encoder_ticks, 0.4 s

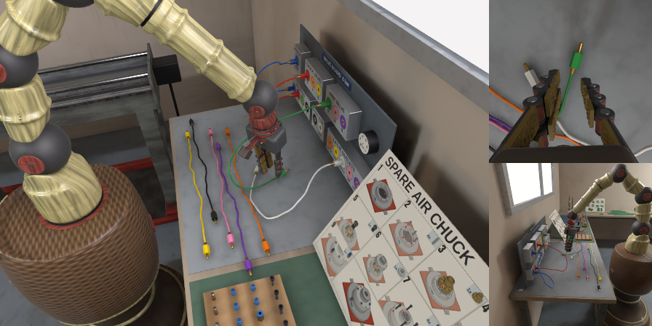R joints 20 8 35 95 21 38 -63, 568 -128 820, 16 18 -97, 46 -89 -9, 27. Torso joints 89. Base. Camera 256 -801 1506, 24 71 -66, 91 -40 -9
2275,2142,2451,3130,2292,2476,1327,27,89,0,0,2048

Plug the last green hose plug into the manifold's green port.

2275,2140,2448,3130,2290,2482,1330,27,89,0,0,2048
